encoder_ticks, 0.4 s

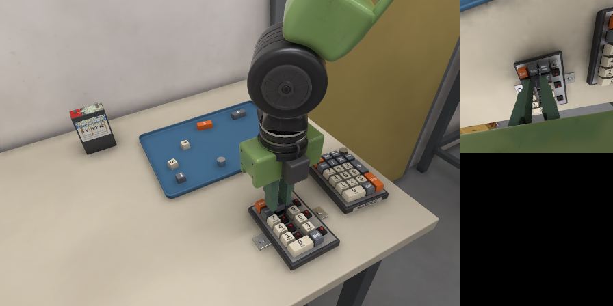R joints -7 30 122 0 28 54, 699 78 35, 1 0 -100, -73 -68 0, 15. Torso joints 551. Base. Camera 655 434 452, 24 -72 -65, -96 -28 -5
1968,2385,3433,2048,2371,2661,15,551,0,0,2048

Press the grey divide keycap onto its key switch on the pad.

1968,2390,3435,2047,2364,2663,0,551,0,0,2048
